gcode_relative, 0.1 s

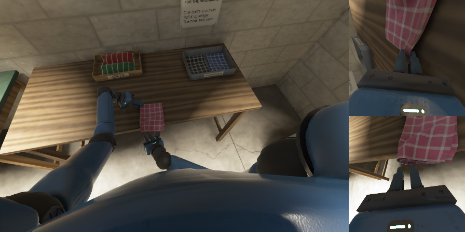R 389 85 13, 76 34 -56, 25 -94 -23, 21. L 619 107 25, 0 -71 -71, 0 71 -71, 14. Base. Camera 94 -12 770, 47 -9 -88, -19 -98 0

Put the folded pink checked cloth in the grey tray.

T1 G91 G1 X-1.2 Y-2.6 Z0.3 A0.9 B0.6 C-0.4 S21.8
T2 G91 G1 X-0.8 Y0.8 Z2.1 A0.0 B0.0 C0.0 S24.1
